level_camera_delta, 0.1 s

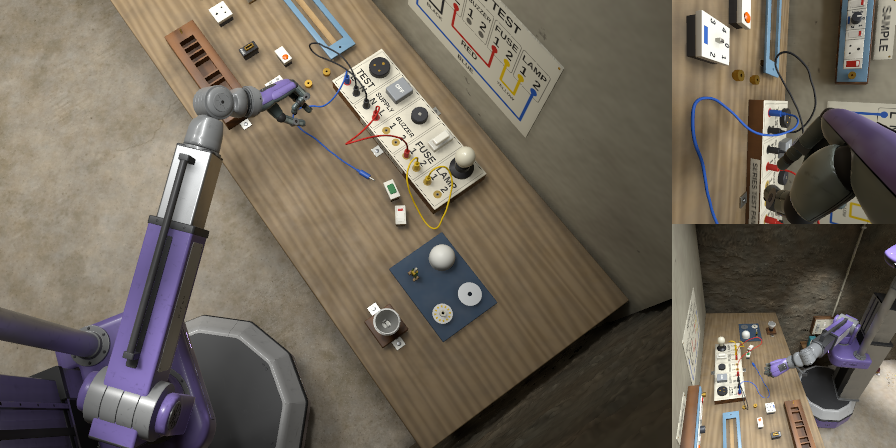R -145 1270 644, 64 71 -29, 41 0 91, 5, tips 15 30 122, 15 65 123, 6 36 87, -9 32 78, -18 32 70. Base. Camera 1391, -5 96 29, 100 6 0

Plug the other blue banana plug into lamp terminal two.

R526519454500506502501t500500500i500499500m500500500r500499499l500500500 B500500500
